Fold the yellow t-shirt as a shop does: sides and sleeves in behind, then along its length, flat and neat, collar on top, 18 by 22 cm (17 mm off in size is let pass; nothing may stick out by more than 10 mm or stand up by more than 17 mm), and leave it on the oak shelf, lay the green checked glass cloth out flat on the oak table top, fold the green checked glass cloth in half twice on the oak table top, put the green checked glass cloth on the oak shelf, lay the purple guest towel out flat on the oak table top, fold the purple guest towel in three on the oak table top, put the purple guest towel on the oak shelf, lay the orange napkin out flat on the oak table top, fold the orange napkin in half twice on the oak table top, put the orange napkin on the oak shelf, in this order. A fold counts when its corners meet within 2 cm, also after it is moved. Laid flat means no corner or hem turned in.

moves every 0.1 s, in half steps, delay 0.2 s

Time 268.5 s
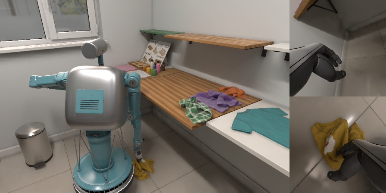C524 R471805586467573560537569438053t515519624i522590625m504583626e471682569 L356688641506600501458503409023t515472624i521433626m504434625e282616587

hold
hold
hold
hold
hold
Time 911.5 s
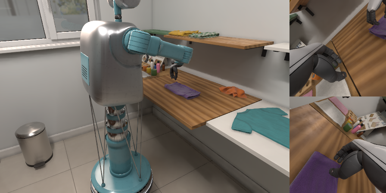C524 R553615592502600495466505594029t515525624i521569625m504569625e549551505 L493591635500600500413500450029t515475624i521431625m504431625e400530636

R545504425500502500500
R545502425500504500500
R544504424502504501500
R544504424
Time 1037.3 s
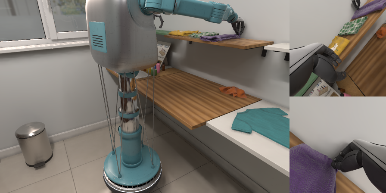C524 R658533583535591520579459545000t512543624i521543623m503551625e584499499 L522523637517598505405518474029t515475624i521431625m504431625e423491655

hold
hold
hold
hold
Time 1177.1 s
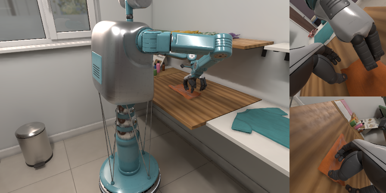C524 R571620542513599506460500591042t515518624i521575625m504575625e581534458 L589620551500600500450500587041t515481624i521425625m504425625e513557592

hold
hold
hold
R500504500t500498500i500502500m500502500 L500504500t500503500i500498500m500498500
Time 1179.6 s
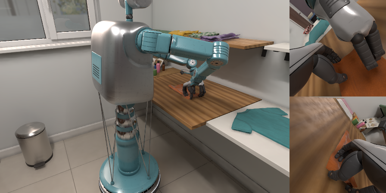C524 R571632543511599508460497591038t514519624i521572625m504572626e580543461 L589632552499600503450497587037t515479624i521426625m504428625e514560580

R496504507t505537485i499478492m501488495 L497504510t503464485i499525491m500514495
R499500506t503528488 L496500507t503474488i499518493m500512496
R499500506t501512495i499490497m500494499 L497498505t502487495i500511497m500506499
R497500505t501506498i500493498m500497500 L498500503t501492498i500509498m501502501
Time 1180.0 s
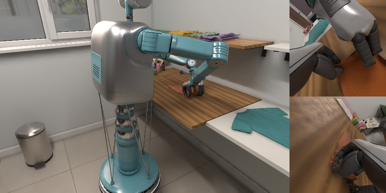C524 R570633545511599508460497591000t517544619i521558622m504561622e580543462 L588633554499600503450497587000t516455618i521442622m504438623e514560582

Rt500500501i501496500m500498501 L498500503t501497500i500507499
Rt499494503i501500501m500500501 Lt500500501i500505499m500501501
R500500500t499491504i501502502m500501502 Lt499503502i500503500
Rm500500501 Lt499504502i500502500m500500501
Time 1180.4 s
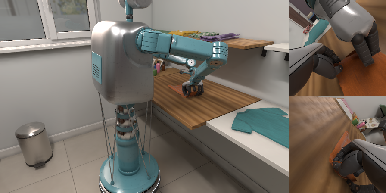C524 R570633546511599509460497591000t516545619i520558623m504559623e580544463 L588633555499600503450497587000t517455620i521442624m505440623e513561585

Ri500501501 Lt499504502i500500501
Rt500499501m500499500 Lt500504502
Lt500504502i500498501
Rt500499500 Lm500500501
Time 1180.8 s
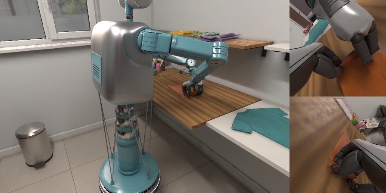C524 R570633546511599509460497591008t515536623i521559624m504560625e580544463 L588633555499600503450497587002t516459622i521443624m504441624e513561585

Rt500499500
hold
Rt500498501 Lm500501500
Rt501507498i500496499m500497499 Lt501492497i500506498m500504498
Rt502519493i499488495m500493497 Lt502480492i499514495m500508497
Rt504530485i499481491m500489495 Lt504469484i499521490m500511495
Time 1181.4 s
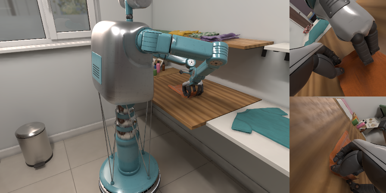C524 R570633546511599509460496591008t515536623i521559625m504559625e580544463 L588633555499600503450497587005t515462624i521442625m504441625e513561585

Rt504528485i499481491m500490496 Lt504470483i499520490m500510495
Rt503521490i499486494m500494498
Rt501514494i499490496m501497499 Lt505471484i500520490m501509496
Rt501509497i500492498m501499500
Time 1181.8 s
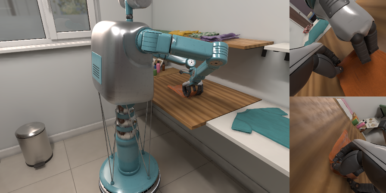C524 R570633546511599509460497591000t516543621i520556624m504553623e580544463 L588633555499600503450497587000t515457622i520446624m504445623e513561585

Rt501510497m501498500 Lt504471484i499521490m501510496
hold
Rt501511496i499491497m500497499 Lt504470484
Rt502514495i499489496m500496498 Lm500510495
Rt502517493i499487495m500494498 Lt504470483
Rt503521490i499484493m500493496 Lt504470483i497522489m500511495
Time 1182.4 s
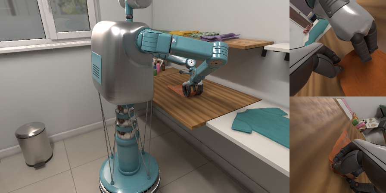C524 R570633546511599509460497591000t516543622i521556624m505554624e580544463 L588633555499600503450497587000t516457622i522446624m505445624e513561585

Rt503524488i499482492m500492496
Rt504528485i500479490m500491495
Rt504524488i501482492m501493496 Lt504470483
Rt504517493i503486495m501495498
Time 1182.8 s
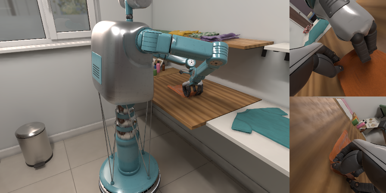C524 R570633546511599509460497591000t514543622i518555624m504553624e580544463 L588633555499600503450497587000t517456622i522446624m504446624e513561585

Rt504512496i504489497m501497499
Rt504513495i504489496 Lm500510495
Rt503518492i500486494m500495497 Lt503470483
Rt502521490i498484493m500493497 Lm501509495
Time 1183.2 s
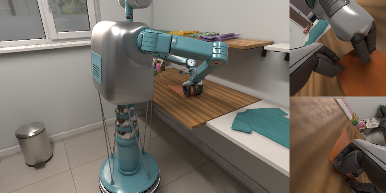C524 R570633546511599509460496591000t515543623i520555625m504552624e580543463 L588633555499600503450497587000t517455622i522446625m504447624e513561585

Rt503524488i498482492m501492496 Li497523488
Rt504527486i499479490m501492496
Rt506529484i502478489m501492495
Rt506531483i502476488m501491495
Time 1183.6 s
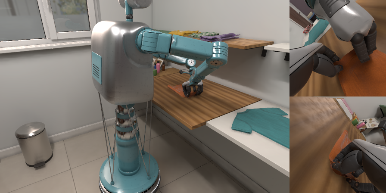C524 R570633546511599509460497591000t514543623i518555625m504551624e580544463 L588633555499600503450497587000t517455622i522446625m504449623e513561585

Rt505532482m501490495
R500500500i499476488 L500498500
R499496502 L499494502
R498488503498500499500e503484506 L500488504498500499500
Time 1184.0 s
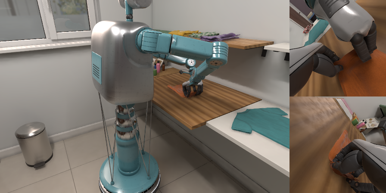C524 R570633546511599509460496591000t515543623i520555625m506551624e580544463 L588633555499600503450497587000t517455622i522446625m504449623e513561585

R497480505t504531483 L499482506
R497476505497500498500t503524488i499481491m499493496 L499476506497500498500
R497476505t502517492i499486494m499495497 L497476505
R497478505498500499500t502513495i500489496m499497499 L497478505496500500500
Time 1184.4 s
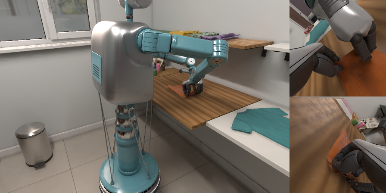C524 R570630546512599508460497592000t516543623i521555625m506551624e580541464 L588630555499600502450497587000t517455622i522446625m504449623e512561588

R498482503498500499500m499497499 L497482505
R499488502 L499488502
R499494502t501515494i499488495m500496498 L500494500
L500498500
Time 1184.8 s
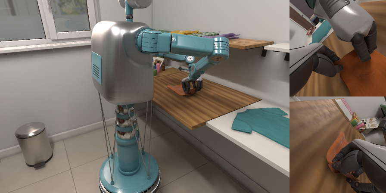C524 R569626547513599506460500592000t516543623i521555625m504551624e581538464 L587626556500600500450500587000t517455622i522446625m504449623e511560594

hold
hold
R498496503 L499496502
R496492507498500499500 L496492507498500499500
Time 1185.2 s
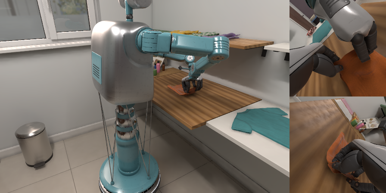C524 R569625548513599506460500592000t515543623i521555625m504551624e581538464 L587625556500600500450500587000t517455622i522446625m504449623e511560594

R494484515 L494486515
R489478524498500499500 L489478524497500498500e486490540
R486472529497500498500 L484472528
R483470534496500500500 L481472533497500498500
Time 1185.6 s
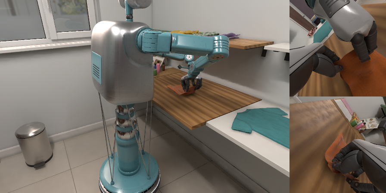C524 R568623550513599505460501592000t515543623i521555625m504551624e581537465 L586623558500600499450501587000t517455622i522446625m504449623e510560597

R482474536496500500500 L480474535495500497500
R480478539495500497500 L481476537495500497500
R479482541495500497500e495484548 L479482541495500497500
R478486543495500497500 L478486543494500499500
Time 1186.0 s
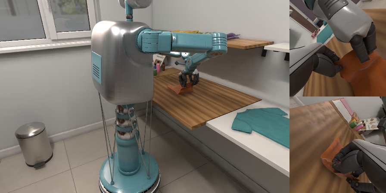C524 R564617557514599502460504591000t515543623i521555625m504551624e581534472 L582617566503600496450504587000t517455622i522446625m504449623e505558608

R478488543495500497500 L477490544494500499500
R477490544495500497500 L477492544495500497500
R477498544493500496500 L476498542493500496500
R477504544490500497500 L476504542491500495500
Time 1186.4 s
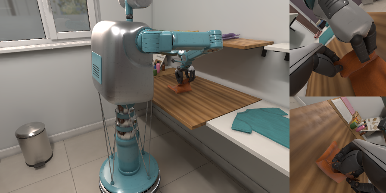C524 R560614566516599498460509591000t515543623i521555625m504551624e580532482 L577614575505600492450509586000t517455622i522446625m504449623e499558616

R478510543490500497500 L477510544491500495500
R478514543491500495500 L478514543491500495500e469510522
R479516541491500495500 L479518541490500497500
R481518537493500496500 L480520539490500497500
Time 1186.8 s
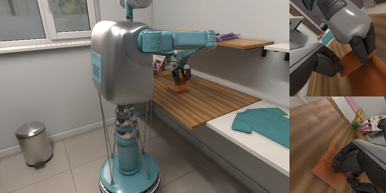C524 R555615575519598491460516590000t515543623i521555625m504551624e576532495 L573615584508599487451516586000t517455622i522446625m504449623e491561622

R481520533493500496500e473510547 L483522534491500495500
R486522529493500496500e472510544 L484522528493500496500
R488522525493500496500 L486522524493500496500
R487524523495500497500e475528527 L490524522495500497500
